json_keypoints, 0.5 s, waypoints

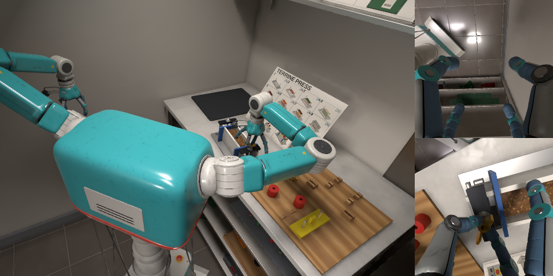R 429 -280 141, 0 0 -100, 96 -30 0, 11, tips 0 -12 123, 76 0 122, 0 12 123, -76 0 121. L 250 504 189, 0 0 -100, -7 100 0, 89, tips 0 51 123, 51 0 123, 0 -51 123, -51 0 123. Base. Camera -441 -366 831, 74 25 -62, 36 -93 6
{"right": {"points": [429.0, -280.1, 261.1, 414.7, -275.1, 141.1, 444.2, -284.3, 141.2], "thumb": [0.0, -11.9, 122.6], "index": [75.7, 0.0, 122.0], "middle": [0.0, 12.3, 122.9], "ring": [-75.8, 0.0, 121.4]}, "left": {"points": [250.3, 504.0, 309.0, 246.3, 558.9, 189.2, 253.9, 449.9, 188.9], "thumb": [0.0, 51.4, 123.0], "index": [50.8, 0.0, 123.3], "middle": [0.0, -51.3, 123.2], "ring": [-51.2, 0.0, 123.2]}, "base": [0.0, 0.0, 0.000]}

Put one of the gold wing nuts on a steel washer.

{"right": {"points": [428.0, -279.8, 254.1, 419.1, -276.4, 134.1, 438.2, -282.3, 134.1], "thumb": [0.0, 8.1, 109.6], "index": [77.7, 0.0, 121.0], "middle": [0.0, -16.7, 100.9], "ring": [-77.8, 0.0, 121.4]}, "left": {"points": [250.4, 504.5, 309.0, 246.0, 559.4, 189.1, 254.5, 450.0, 188.9], "thumb": [0.0, 51.8, 122.9], "index": [51.8, 0.0, 123.2], "middle": [0.0, -51.7, 123.1], "ring": [-51.7, 0.0, 123.1]}, "base": [0.6, 0.0, 0.000]}
